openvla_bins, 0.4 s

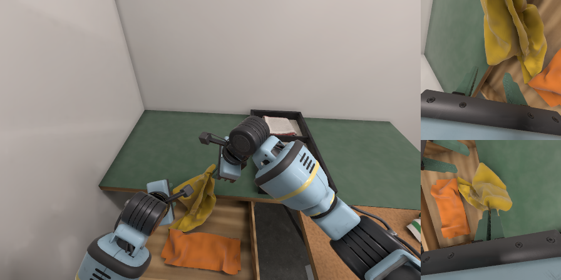R 19 104 590, -33 55 77, 9 -79 60, 3. L -127 176 613, 5 10 99, 20 97 -11, 49. Base. Head 5 42. Camera 1411, 0 -74 -67

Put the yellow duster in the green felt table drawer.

130 115 143 128 128 128 0 128 128 128 128 128 128 115 108 127 128 128 128
